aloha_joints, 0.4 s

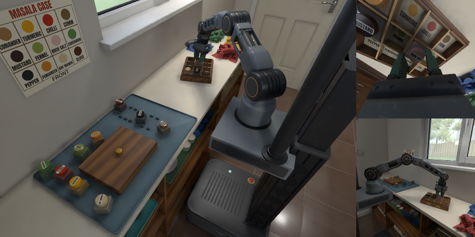R joints 45 59 59 8 64 -112, 497 -403 84, 6 11 -99, 89 -45 0, 43. Torso joints 541. Base. Camera 46 734 703, 33 -64 -69, -88 -48 2
[0.783, 1.025, 1.036, 0.135, 1.119, -1.953, 0.46, 0.541, 0.000, 0.000, 0.000]

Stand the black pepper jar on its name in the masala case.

[0.685, 0.826, 1.326, 0.128, 1.007, -1.778, 0.49, 0.541, 0.000, 0.000, 0.000]
